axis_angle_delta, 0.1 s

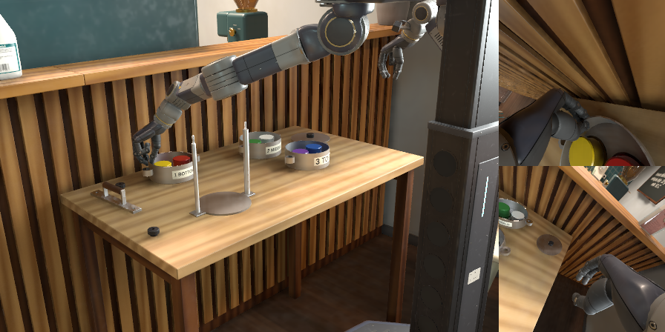R 402 -320 256, 0 0 -100, 100 0 0, 24, tips 15 27 124, 24 66 125, 6 66 125, -10 40 66, -21 39 60. L 656 461 50, 1 1 -100, -60 -80 -1, 0, tips 15 -40 124, 23 -51 126, 6 -51 124, -10 -40 61, -21 -39 55. Base. Camera -787 1049 579, 78 -52 -34, -56 -83 -2

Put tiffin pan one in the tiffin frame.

right position: 0.0 0.0 0.0; gripper: 2.4; thumb: 0.0 0.0 0.0; index: 0.0 0.0 0.0; middle: 0.0 0.0 0.0; little: 0.0 0.0 0.0
left position: 0.4 -0.6 0.0; rotation: 0.00 0.01 -1.00 7.2; thumb: 0.6 -3.9 -2.3; index: -0.5 2.0 -1.0; middle: -0.1 1.6 -0.9; ring: 0.0 -0.1 -0.3; little: 0.0 0.0 -0.1
base: 0.0 0.0 0.0
